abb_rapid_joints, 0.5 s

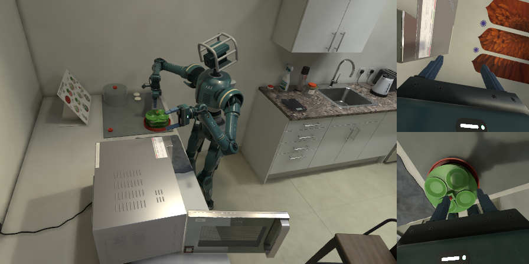R joints 87 67 -84 128 91 -94 85, 355 -256 1064, 1 -1 -100, -41 -91 1, 63. L joints 42 44 -12 125 23 -70 122, 560 291 1308, 100 -2 -9, 9 -2 100, 88. Torso joints 484. Base. Camera 1120 1242 2056, -51 -63 -59, -82 56 11
T_ROB_R: MoveAbsJ [87.2,66.7,-84.1,127.7,90.5,-93.8,85.1], vmax, fine, tool0;
T_ROB_R: g_MoveTo 62.9;
T_ROB_L: MoveAbsJ [41.8,44.1,-12.1,125.0,22.9,-70.0,122.1], vmax, fine, tool0;
T_ROB_L: g_MoveTo 87.9;
Set_torso [484.1];
Set_base [0.0,0.0,0.0];

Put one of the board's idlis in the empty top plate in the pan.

T_ROB_R: MoveAbsJ [85.1,84.6,-82.3,123.7,87.9,-94.5,84.7], vmax, fine, tool0;
T_ROB_R: g_MoveTo 67.7;
Set_base [0.1,0.1,0.0];
